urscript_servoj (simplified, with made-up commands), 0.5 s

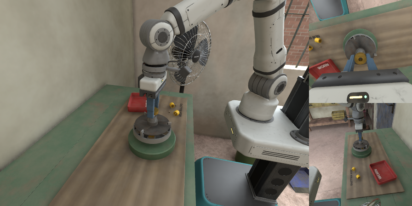R joints -36 25 94 0 61 -138, 502 322 144, 1 1 -100, 10 99 1, 35. Torso joints 397. Camera 416 734 413, 17 -85 -50, -98 -22 3
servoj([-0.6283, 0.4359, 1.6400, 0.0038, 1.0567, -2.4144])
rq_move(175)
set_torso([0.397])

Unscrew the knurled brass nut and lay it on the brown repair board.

servoj([-0.6273, 0.4330, 1.6295, 0.0050, 1.0738, -2.8059])
rq_move(254)
